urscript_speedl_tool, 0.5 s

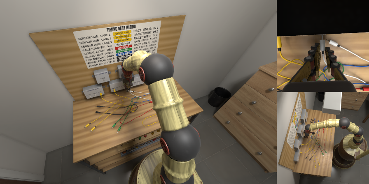R -89 703 671, -6 99 16, 93 0 37, 12. Base. Head -22 48. Camera 776, 0 74 67, 100 0 0

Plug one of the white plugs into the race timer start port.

speedl(in_tool([0.010, -0.001, 0.000, 0.00, 0.00, 0.00]), a=5)
rq_move(254)
set_base([0.000, 0.000, 0.000])
set_head([0.00, 0.00])
